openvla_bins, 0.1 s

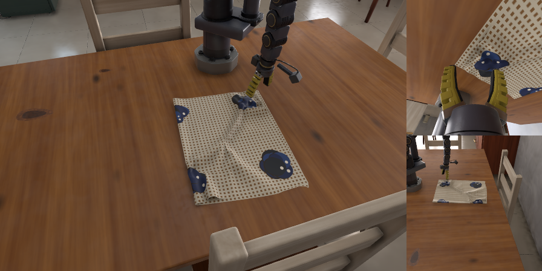R 174 -152 839, -6 57 82, -73 53 -43, 59. Camera 576, 0 -68 -74

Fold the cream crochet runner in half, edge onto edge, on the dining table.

128 130 127 127 121 118 167
